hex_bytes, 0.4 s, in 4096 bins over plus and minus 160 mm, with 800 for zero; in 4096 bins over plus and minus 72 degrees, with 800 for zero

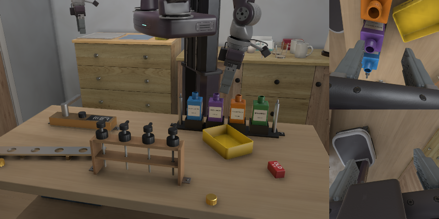R -441 191 1601, 0 100 0, -36 0 93, 94. L 188 287 898, -21 98 5, -22 0 -97, 63. Base. Camera 453, -1 38 93, 100 2 0

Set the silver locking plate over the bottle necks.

80A80080480080080000036EA8B8D27FC8497C555C800800800
